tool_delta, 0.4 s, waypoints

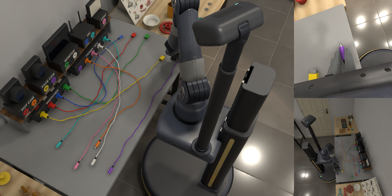R 178 1304 1154, 23 87 43, 89 0 -46, 11. Base. Camera 1320, 0 83 56, 100 0 0

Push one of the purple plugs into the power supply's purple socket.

R512475432506500490489 B500500500
